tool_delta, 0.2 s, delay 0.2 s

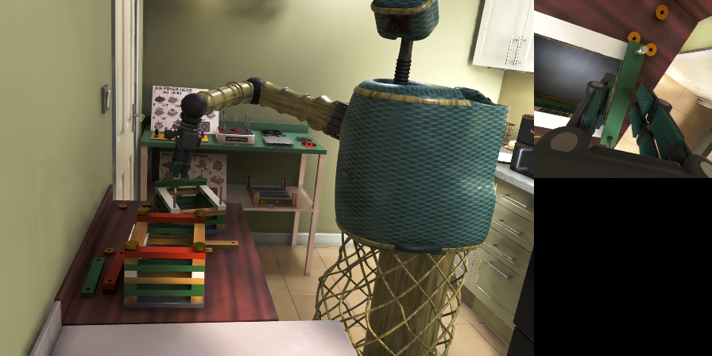R -268 473 1588, -18 98 -2, -41 -6 91, 34. Base. Camera 626, 2 29 96, 100 -9 0

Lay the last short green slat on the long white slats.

R551440474503501479500 B500500500
